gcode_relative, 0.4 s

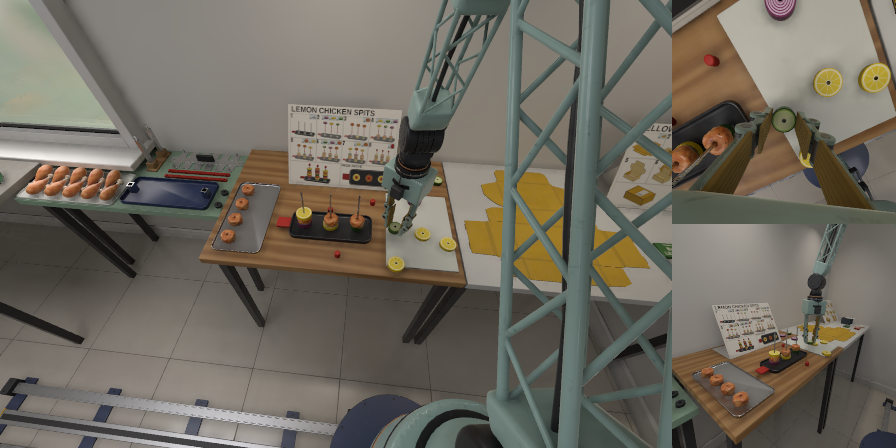R 644 82 76, 1 0 -100, -59 -81 -1, 41. Camera 56 218 787, 62 7 -78, 11 -99 0

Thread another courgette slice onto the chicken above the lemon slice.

G91 G1 X1.9 Y23.9 Z86.1 A0.0 B0.0 C0.0 S37.3
